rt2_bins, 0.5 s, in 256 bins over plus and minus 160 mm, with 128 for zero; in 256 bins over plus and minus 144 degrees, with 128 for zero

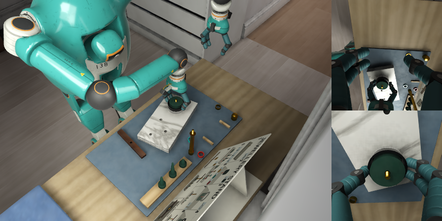R 392 111 72, -1 0 -100, -100 -1 1, 59, tips 0 -38 145, 12 39 147, -12 38 146. L 399 336 222, 0 0 -100, 100 1 0, 59, tips 0 39 145, 12 -38 146, -12 -38 147. Base. Camera 915 -479 980, -45 45 -77, 73 69 -2

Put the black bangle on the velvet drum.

0 128 128 134 128 128 128 121 128 104 133 128 149 131 128 148 131 128 128 128 128 128 128 134 128 128 128 128 128 128 128 128 128 128 128 128
